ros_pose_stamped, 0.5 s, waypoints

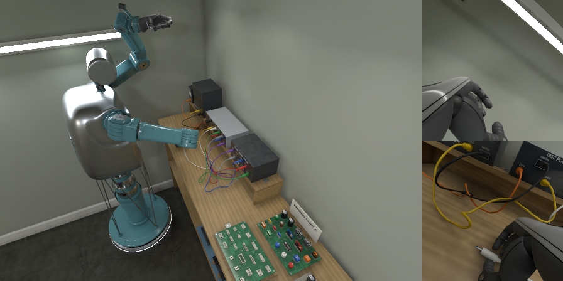R 411 -83 816, 10 29 -95, 95 -32 0, 11, tips 18 28 106, 17 66 108, 6 44 74. L 388 -147 1545, 15 -97 -17, -98 -13 -13, 18, tips 17 -24 107, 17 -70 108, 7 -43 74. Base. Camera -25 -1127 1743, 42 66 -62, 83 -56 -4
right_pose: {position: {x: 0.4110, y: -0.0827, z: 0.8160}, orientation: {x: -0.804, y: -0.575, z: -0.127, w: 0.089}}
right_gripper: {position: 0.0114}
right_thumb: {thumb_x: 0.0176, thumb_y: 0.0284, thumb_z: 0.1063}
right_index: {index_x: 0.0173, index_y: 0.0659, index_z: 0.1079}
right_middle: {middle_x: 0.0064, middle_y: 0.0437, middle_z: 0.0741}
left_pose: {position: {x: 0.3883, y: -0.1466, z: 1.5454}, orientation: {x: 0.548, y: -0.536, z: 0.515, w: 0.384}}
left_gripper: {position: 0.0179}
left_thumb: {thumb_x: 0.0170, thumb_y: -0.0239, thumb_z: 0.1067}
left_index: {index_x: 0.0169, index_y: -0.0700, index_z: 0.1076}
left_middle: {middle_x: 0.0065, middle_y: -0.0435, middle_z: 0.0741}
base: {forward: 0.0000, left: 0.0000, turn_left: 0.000}

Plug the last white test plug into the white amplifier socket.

right_pose: {position: {x: 0.4109, y: -0.0829, z: 0.8125}, orientation: {x: -0.804, y: -0.574, z: -0.127, w: 0.089}}
right_gripper: {position: 0.0022}
right_thumb: {thumb_x: 0.0176, thumb_y: 0.0333, thumb_z: 0.1066}
right_index: {index_x: 0.0182, index_y: 0.0565, index_z: 0.1078}
right_middle: {middle_x: 0.0064, middle_y: 0.0439, middle_z: 0.0734}
left_pose: {position: {x: 0.3888, y: -0.1463, z: 1.5451}, orientation: {x: 0.548, y: -0.536, z: 0.515, w: 0.384}}
left_thumb: {thumb_x: 0.0169, thumb_y: -0.0238, thumb_z: 0.1067}
left_index: {index_x: 0.0168, index_y: -0.0703, index_z: 0.1076}
left_middle: {middle_x: 0.0066, middle_y: -0.0439, middle_z: 0.0736}
base: {forward: 0.0001, left: 0.0000, turn_left: 0.000}
